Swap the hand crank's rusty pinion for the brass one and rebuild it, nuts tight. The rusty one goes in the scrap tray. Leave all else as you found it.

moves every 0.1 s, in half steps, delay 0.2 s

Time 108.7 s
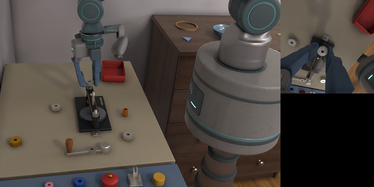C531 R477645500506600503588494547027e525501505

R496496506500430500500
R504496506502480500500
R510498502502542500500
R514498494500588500500
R514498488500610500500
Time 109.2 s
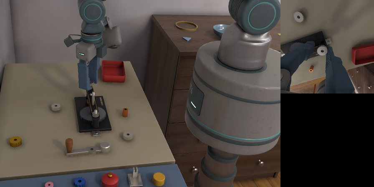C531 R475644502502600506537493593038e526500504

R512498486500614500500
R508498484500614500500
R506498484500614500500
R502498484500614500500
R500498484500614500500
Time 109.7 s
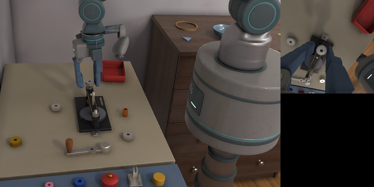C531 R478644499507600502596493528038e525500504

R494498484498614502500
R492498486498614502500
R490498488500614500500
R488496490500614500500
R486498492500614500500
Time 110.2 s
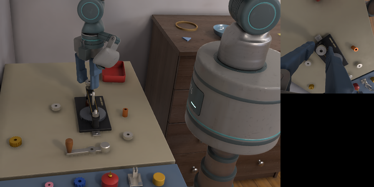C531 R477645495505600495574493433038e525500505

R484498498500614502500
R484498502500614502500
R486496504500614502500
R486496508500614500500
R488498510500614500500
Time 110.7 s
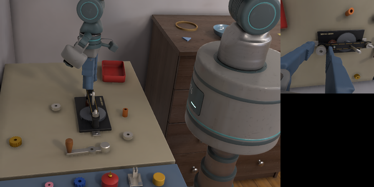C531 R473645494499600493481493402038e525500505

R490498514500614502500
R494498516500614502500
R498496516500614500500
R500498518500614500500
R502498518502614500500
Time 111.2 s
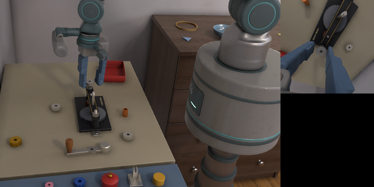C531 R469644497493600497407493465038e525500505

R508498516502614500500
R512498514500614500500
R514498512500606500482
R510498506500570500500
R508496498
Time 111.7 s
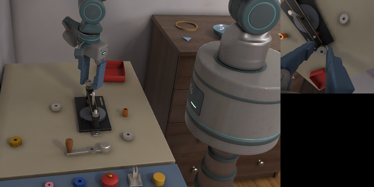C531 R470645501495600504421493561038e525500505

R504496496
hold
R502496498500500500492
hold
hold
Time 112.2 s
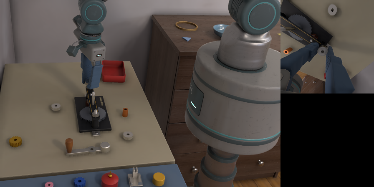C531 R472645501496600506444493582027e526500504

hold
R498496494500454500500
R494496490500408500500
R494496486500386500500
R498496484500384500500
R500496484500384500500
